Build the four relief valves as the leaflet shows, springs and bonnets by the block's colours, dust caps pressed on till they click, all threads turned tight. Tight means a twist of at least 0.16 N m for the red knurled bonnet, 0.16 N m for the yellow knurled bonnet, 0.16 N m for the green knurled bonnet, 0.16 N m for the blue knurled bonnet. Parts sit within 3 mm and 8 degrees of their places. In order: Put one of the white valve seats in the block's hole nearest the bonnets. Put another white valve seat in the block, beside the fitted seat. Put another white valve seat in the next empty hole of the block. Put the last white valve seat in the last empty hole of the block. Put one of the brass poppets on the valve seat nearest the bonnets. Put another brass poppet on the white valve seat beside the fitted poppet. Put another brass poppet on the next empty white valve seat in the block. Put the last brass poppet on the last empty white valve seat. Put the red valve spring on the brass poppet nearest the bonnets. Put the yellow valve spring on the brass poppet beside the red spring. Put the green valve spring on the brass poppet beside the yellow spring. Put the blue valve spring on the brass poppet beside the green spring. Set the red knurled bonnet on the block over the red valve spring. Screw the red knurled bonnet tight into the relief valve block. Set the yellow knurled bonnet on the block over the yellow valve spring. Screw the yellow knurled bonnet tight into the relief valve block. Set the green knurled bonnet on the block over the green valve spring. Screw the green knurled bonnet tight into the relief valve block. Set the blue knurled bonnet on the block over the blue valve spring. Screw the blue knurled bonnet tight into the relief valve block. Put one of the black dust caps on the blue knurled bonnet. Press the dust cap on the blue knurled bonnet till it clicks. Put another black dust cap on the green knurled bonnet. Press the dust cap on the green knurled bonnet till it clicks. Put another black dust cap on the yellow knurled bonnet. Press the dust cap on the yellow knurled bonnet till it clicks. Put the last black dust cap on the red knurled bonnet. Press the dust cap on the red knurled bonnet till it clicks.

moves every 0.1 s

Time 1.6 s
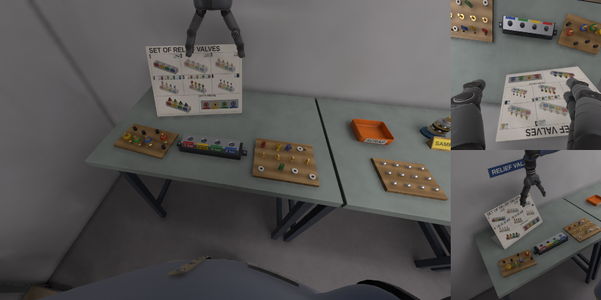C550 R491555409500600499401500511152t500408677i515590678m485590678e571454331

R499499499
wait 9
R498498499
R498495499e498498502
R499490499e499493502
R499486498e499489502
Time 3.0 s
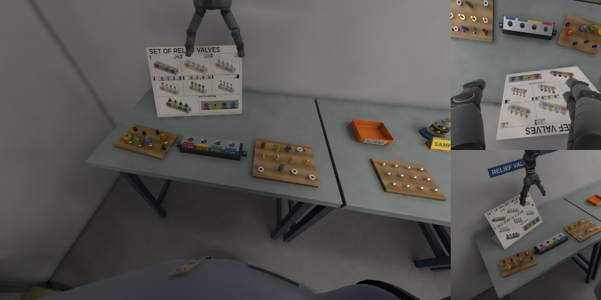C550 R490555409500600499401500511152t500408677i515590678m485590678e570454331

R499483498e499486503
R499479499e498482503
R499475499e498479502
R498472499e497478501
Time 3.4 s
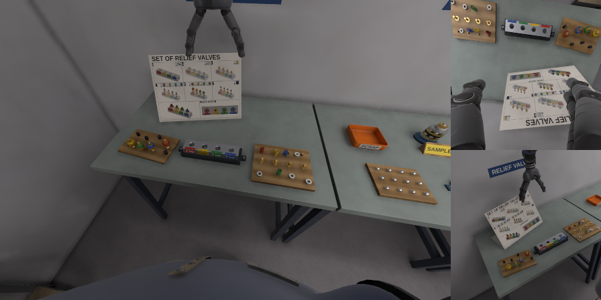C550 R491554409500600499401500511152t500408677i515590678m485590678e570454330

R498472499e497478501
R499476499e498480502
R499479499e499481502
R499478499e498481502
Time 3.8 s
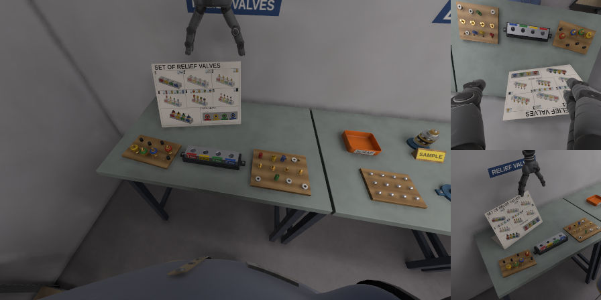C550 R490553409500600499401500511152t500408677i515590678m485590678e570453330

R499477499e498481502
R498478498e499482503
R498478498e499482503
R499479499e498481503
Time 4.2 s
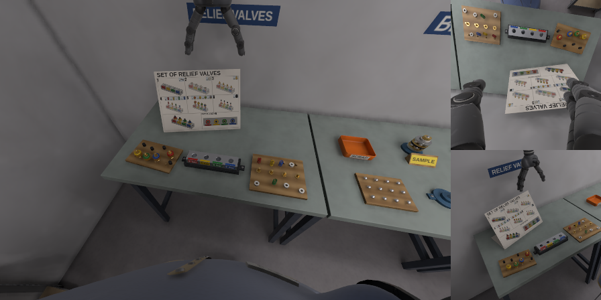C550 R490553409500600499401500511152t500408677i515590678m485590678e570453330

R499478499e498480502
R498478499e498481502
R498478499e499482503
R499478499e499481503
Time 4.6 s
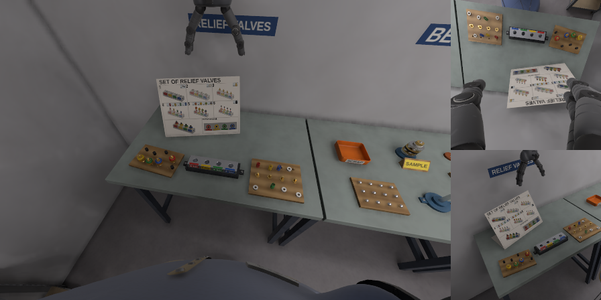C550 R490553409500600499401500511152t500408677i515590678m485590678e570453330

R499477498e498480502
R499478498e498481502
R498479499e498482503
R498478499e498482503
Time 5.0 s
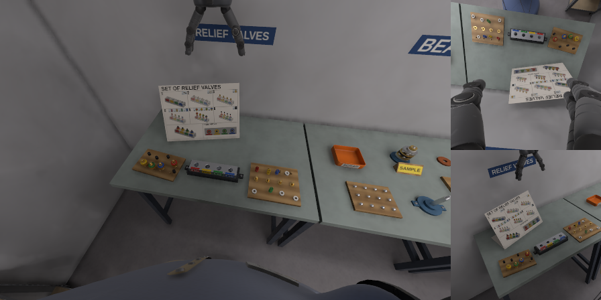C550 R490553409500600499401500511152t500408677i515590678m485590678e570453330

R498478499e498481502
R499478498e498481502
R499478498e499481502
R499477499e498482503
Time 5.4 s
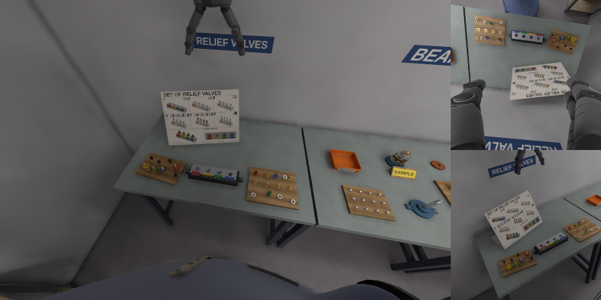C550 R490553409500600499401500511152t500408677i515590678m485590678e570453330

R498479499e498482503
R498479499e498482503
R498478499e498481502
R499477499e498481502
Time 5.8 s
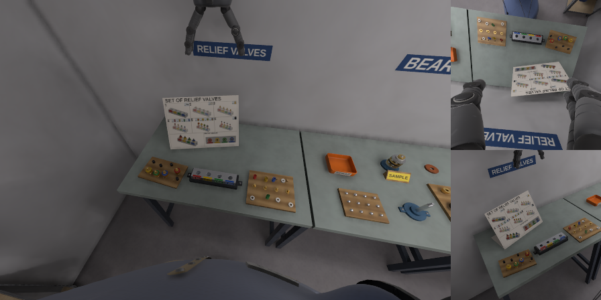C550 R490553409500600499401500511152t500408677i515590678m485590678e570453330

R499479498e499482503
R498481498e499483504
R498485498e499484505
R498489499e499490504
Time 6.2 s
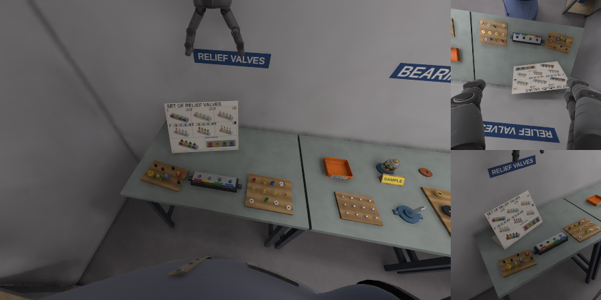C550 R490554409500600499401500511152t500408677i515590678m485590678e570454330

R499494499e499496503
Re498501502
hold
hold
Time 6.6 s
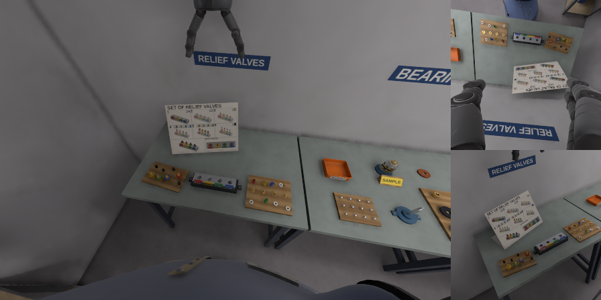C550 R491555409500600499401500511152t500408677i515590678m485590678e571454330

hold
hold
B499503504
B494514517
B488528534
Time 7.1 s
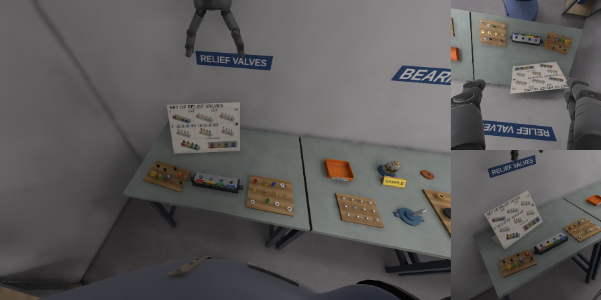C550 R490555409499600499401499511152t500408677i515590678m485590678e568454330

B483538547
B481541550
B484536543
B490523528
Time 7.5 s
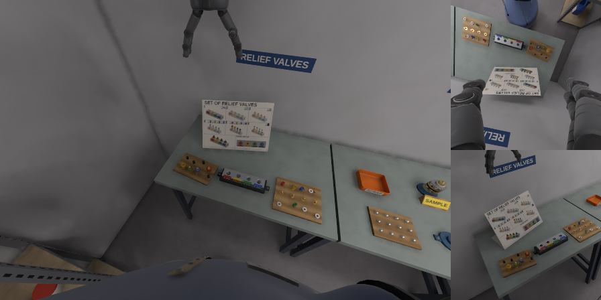C550 R489555408501600499401501511152t500408677i515590678m485590678e572454330

hold
R517499501
hold
hold
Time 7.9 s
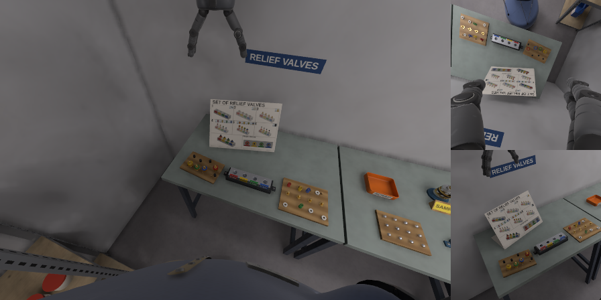C550 R492555410499600499401499511152t500408677i515590678m485590678e571454331

hold
hold
hold
hold
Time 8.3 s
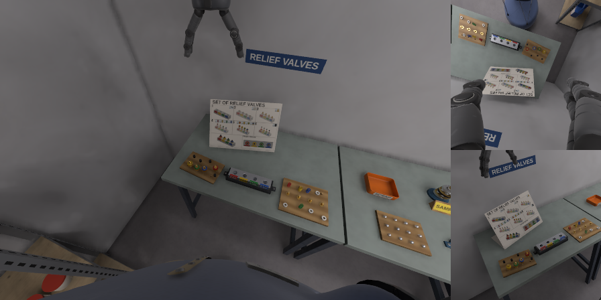C550 R490555409500600499401500511152t500408677i515590678m485590678e571454330

hold
hold
R504504495500499500500t500503500i500497500m500497500
R507510490500498500500t500512500i500488500m500488500
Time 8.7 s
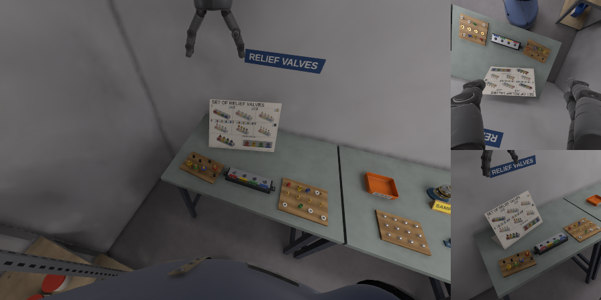C550 R491556409500600499401500511152t500409677i515590678m485590678e571454330

R516521484500496500500
R525531479500494500500t500510499i500489499m500489499
R534541474500492500500t500508499i500489499m500489499e544514502
R538546471500491500500t500507500i500489500m500489500e546515500
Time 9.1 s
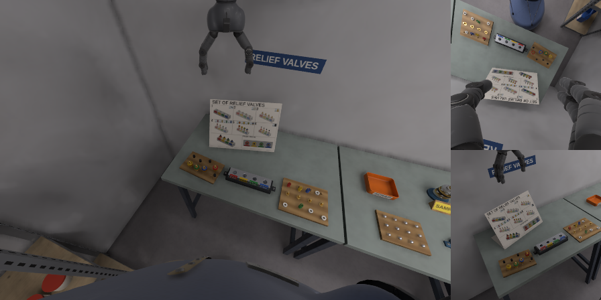C550 R502569401500600499400500502128t500423676i515574678m485574678e587458331

R538547469500490500500t500506500i500488500m500488500e545518500
R536548469500490500500t500506500i500487500m500487500e543519500
R535547470500489500500t500507500i500488500m500488500
R536548470500489500500t500508500i500488500m500488500
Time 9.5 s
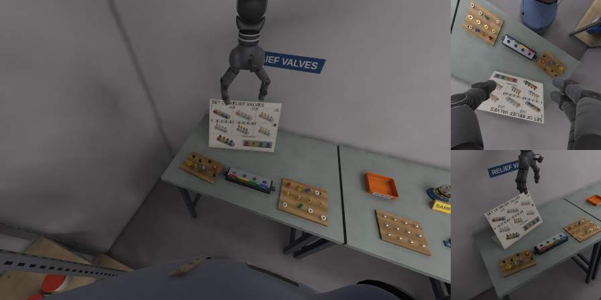C550 R518590388500600500401500487105t500431677i515559678m485559678e605465330

R538548470500489500500t500509500i500488500m500488500e538523498
R538548470500488499500t500509500i500488496m500488496e535521497
R537547470500488499500t500509500i500488490m500488490e534523497
R537547470500488500500t500510500i500487483m500487483e535525496
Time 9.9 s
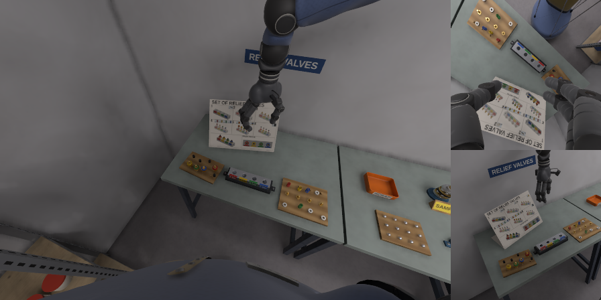C550 R535611376500600500405500470079t500442677i515543674m485543674e621474329

R537548470500488500500t500510500i500488486m500488486e535527496
R538547470500488500500t500511494i500489492m500489492e533528495
R537548470500489500500t500512489i500490498m500490498
R537547470500489499500t500512484i500487499m500487499
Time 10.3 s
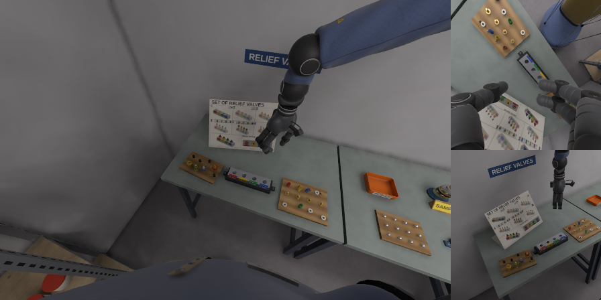C550 R551632363499600500411500454050t500456671i515529660m485529660e635486327

R538548470500489499500t500512487i500495500m500495500e533533493
R537547471500490500500t500510493i500495500m500495500e533533490
R536545471500491500500t500507497i500497500m500497500e533534488
R534542473500492499500t500506500e533536487
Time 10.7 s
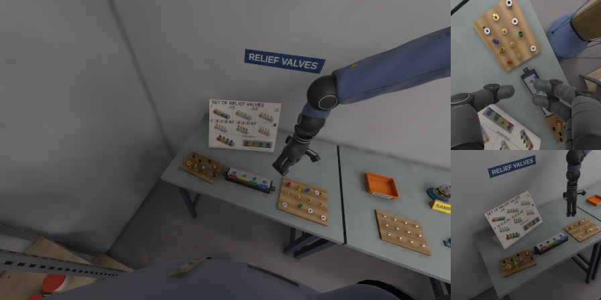C550 R568653351499600500420499441029t500470659i515521660m485521660e648499323

R529536476500493499500t500505500e536544484
R523529481501495500500t500507500e538550479
R516521486501497500500t500506500e534546479
R511514490t500502500e526538482
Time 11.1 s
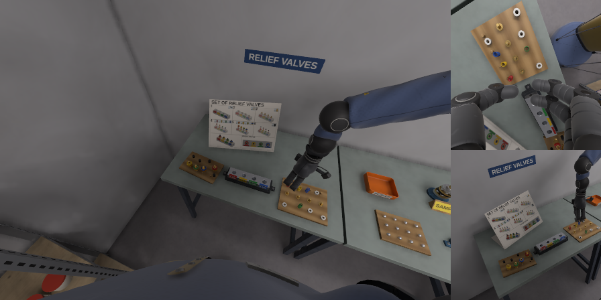C550 R578667343499600500425499434020t500477659i515519660m485519660e663518316

R506507494500499499500t500501499i500498499m500498499e516527488
R502503497t500502500i500499500m500499500e510518492
R499501499t500503499i500498500m500498500e506510495
Rt500505498i500497499m500497499
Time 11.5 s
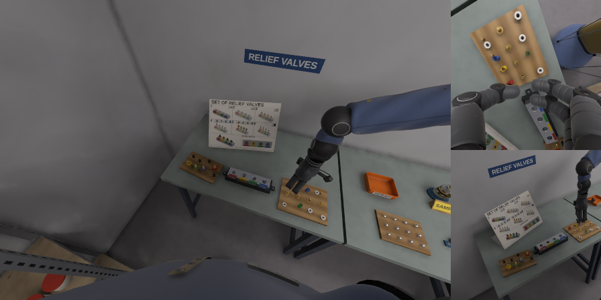C550 R580669342500600500425500434016t500479658i515518660m485518660e667526313

Rt500501500i500501500m500501500
Rt500499501
Ri500502501m500502501
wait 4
R498497498
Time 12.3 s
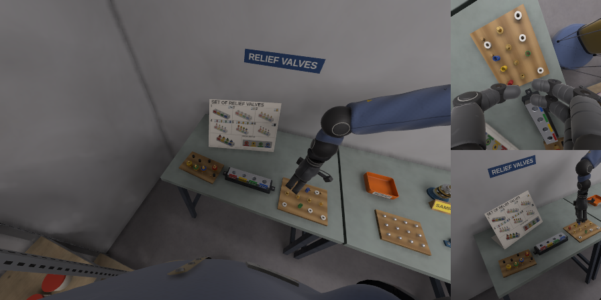C550 R580669342500600500425500434017t500479659i515519660m485519660e667526313

R497497498
hold
hold
hold
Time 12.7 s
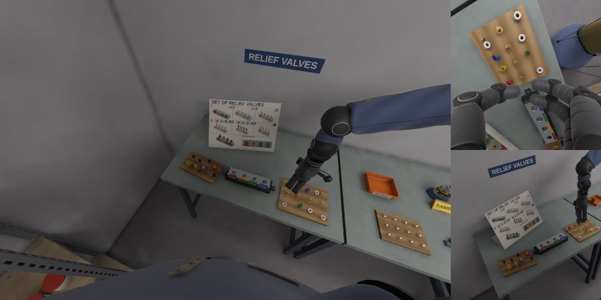C550 R580669341500600500425500434017t500479659i515519660m485519660e667525313

R497505496e505515497
R494514493e506528499
R491528488e502534505
R488538484e495534512
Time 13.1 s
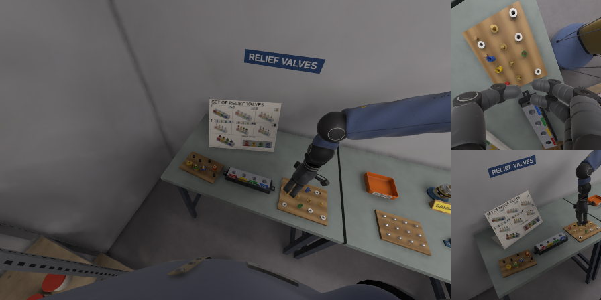C550 R578676339500600500425500434017t500479659i515519660m485519660e667534315

R487540483e493532513
R488535485e496531508
R491526488e502532501
R494518491
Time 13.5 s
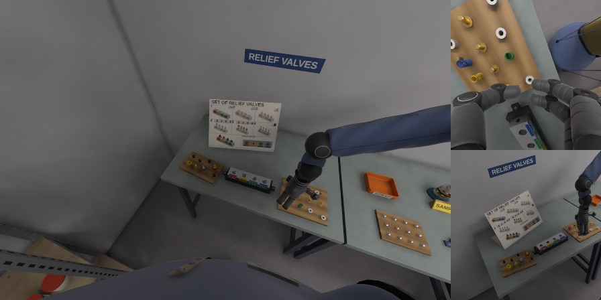C550 R574691333500600500425500434017t500479659i515519660m485519660e664547320

R496510494e508525490
R497505497e508521489
Re506513491
hold
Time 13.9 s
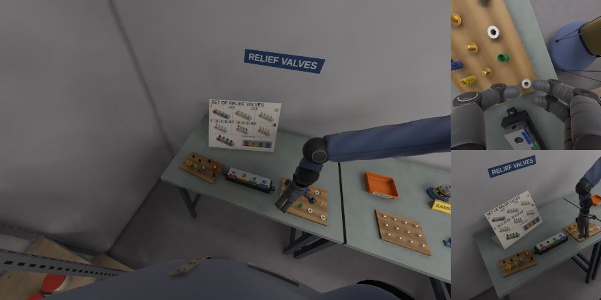C550 R573694332500600500425500434017t500479659i515519660m485519660e666555318

hold
hold
hold
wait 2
R499500499
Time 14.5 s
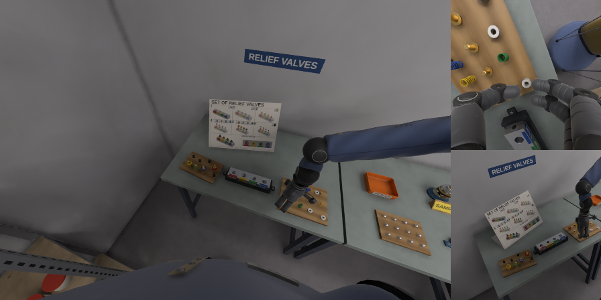C550 R573694332500600500425500434017t500479659i515519660m485519660e666555318

R499502499
R499503499
R499504499
R499504499
